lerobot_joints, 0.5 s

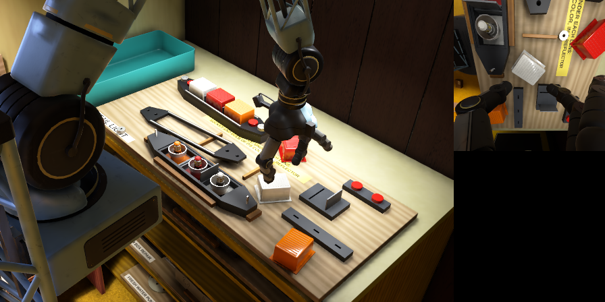R joints 1 35 -12 126 24 20 -26, 572 -99 119, 3 1 -100, 99 -13 3, 69, tips 0 -47 176, 30 121 160, 0 46 178, -30 124 157. Torso joints 638. Base. Camera -222 -559 827, 63 50 -60, 64 -76 4
{"j1.pos": 1.2, "j2.pos": 35.1, "j3.pos": -11.9, "j4.pos": 125.8, "j5.pos": 23.8, "j6.pos": 19.6, "j7.pos": -26.2, "grip.pos": 45, "thumb_x.pos": 0.0, "thumb_y.pos": -47.1, "thumb_z.pos": 175.7, "index_x.pos": 30.3, "index_y.pos": 121.2, "index_z.pos": 160.1, "middle_x.pos": 0.0, "middle_y.pos": 45.5, "middle_z.pos": 177.9, "ring_x.pos": -30.3, "ring_y.pos": 124.4, "ring_z.pos": 157.0, "t1.pos": 637.5, "forward.pos": 0.0, "left.pos": 0.0, "turn_left.pos": 0.0}

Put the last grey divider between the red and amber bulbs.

{"j1.pos": 9.8, "j2.pos": 41.3, "j3.pos": -13.4, "j4.pos": 114.5, "j5.pos": 22.8, "j6.pos": 24.9, "j7.pos": -32.8, "grip.pos": 46, "thumb_x.pos": 0.0, "thumb_y.pos": -47.6, "thumb_z.pos": 175.8, "index_x.pos": 30.3, "index_y.pos": 125.5, "index_z.pos": 155.9, "middle_x.pos": 0.0, "middle_y.pos": 45.9, "middle_z.pos": 178.0, "ring_x.pos": -30.3, "ring_y.pos": 124.0, "ring_z.pos": 157.4, "t1.pos": 636.4, "forward.pos": 0.1, "left.pos": 0.0, "turn_left.pos": 0.0}
